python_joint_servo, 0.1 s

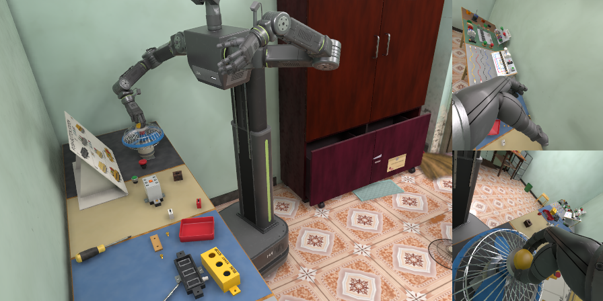R joints 12 71 -32 113 100 -64 -68, 364 -267 172, 0 0 -100, 1 100 0, 37, tips 12 12 104, 19 61 105, 5 62 105, -8 36 47, -18 35 43. L joints 93 124 -56 125 -71 52 -78, 356 435 615, 73 -65 -22, -57 -75 34, 81, tips 13 10 103, 18 -89 104, 3 -89 105, -11 -90 102, -24 -88 86. Torso joints 853. Base. Camera 977 1280 891, -51 -71 -49, -78 62 -9
right.servo_j([0.216, 1.236, -0.555, 1.974, 1.739, -1.109, -1.189])
right.gripper.move(0.037)
right.move_thumb(0.012, 0.012, 0.104)
right.move_index(0.019, 0.061, 0.105)
right.move_middle(0.005, 0.062, 0.105)
right.move_ring(-0.008, 0.036, 0.047)
right.move_little(-0.018, 0.035, 0.043)
left.servo_j([1.630, 2.161, -0.984, 2.189, -1.248, 0.915, -1.367])
left.gripper.move(0.081)
left.move_thumb(0.013, 0.010, 0.103)
left.move_index(0.018, -0.089, 0.104)
left.move_middle(0.003, -0.089, 0.105)
left.move_ring(-0.011, -0.090, 0.102)
left.move_little(-0.024, -0.088, 0.086)
torso.move(0.853)
base.move(0.000, 0.000, 0.000)

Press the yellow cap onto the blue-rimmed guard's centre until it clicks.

right.servo_j([0.218, 1.240, -0.551, 1.976, 1.743, -1.112, -1.188])
right.gripper.move(0.048)
right.move_thumb(0.012, 0.006, 0.103)
right.move_index(0.019, 0.068, 0.105)
right.move_middle(0.005, 0.069, 0.105)
right.move_ring(-0.008, 0.035, 0.050)
right.move_little(-0.018, 0.033, 0.044)
left.servo_j([1.630, 2.162, -0.987, 2.191, -1.249, 0.913, -1.367])
